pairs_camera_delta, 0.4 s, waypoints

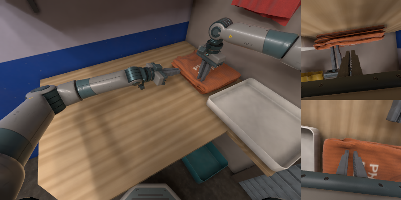R 282 -123 732, 0 63 78, -48 -69 55, 14. L 143 -156 712, 84 -20 50, -49 -67 55, 5. Base. Head 0 50. Camera 1348, 0 -64 -77

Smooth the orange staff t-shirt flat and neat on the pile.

R: position x=+0 y=-6 z=-9 rotation rx=-0.1 ry=-0.1 rz=+0.1 grip=+1 | L: position x=+0 y=+0 z=+0 grip=+3 | base forward=+0 left=+0 turn_left=+0.0
